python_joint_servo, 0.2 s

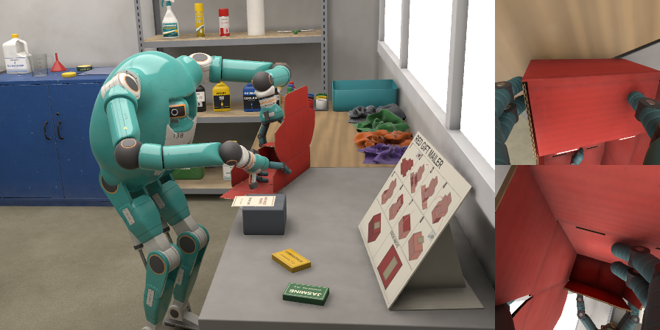R joints 60 57 -39 89 -69 48 9, 572 -106 840, 22 83 -52, -94 4 -34, 74, tips 0 -46 146, 12 44 147, -12 45 147. L joints 94 50 -64 112 -110 92 81, 497 81 882, 27 -1 -96, 96 1 27, 110, tips 0 65 145, 12 -63 147, -12 -62 147. Torso joints 417. Base. Camera 1409 -1762 1463, -47 83 -30, 88 48 -4
right.servo_j([1.042, 0.991, -0.685, 1.557, -1.198, 0.836, 0.164])
right.gripper.move(0.074)
right.move_thumb(0.000, -0.046, 0.146)
right.move_index(0.012, 0.044, 0.147)
right.move_middle(-0.012, 0.045, 0.147)
left.servo_j([1.646, 0.874, -1.111, 1.962, -1.919, 1.610, 1.420])
left.gripper.move(0.110)
left.move_thumb(0.000, 0.065, 0.145)
left.move_index(0.012, -0.063, 0.147)
left.move_middle(-0.012, -0.062, 0.147)
torso.move(0.417)
base.move(0.000, 0.000, 0.000)

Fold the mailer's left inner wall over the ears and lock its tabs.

right.servo_j([1.026, 0.975, -0.697, 1.549, -1.226, 0.812, 0.138])
right.gripper.move(0.083)
right.move_thumb(0.000, -0.045, 0.146)
right.move_index(0.012, 0.065, 0.146)
right.move_middle(-0.012, 0.045, 0.146)
left.servo_j([1.650, 0.846, -1.107, 1.856, -1.834, 1.608, 1.303])
left.gripper.move(0.109)
left.move_thumb(0.000, 0.064, 0.145)
left.move_index(0.012, -0.063, 0.146)
left.move_middle(-0.012, -0.061, 0.148)
torso.move(0.416)
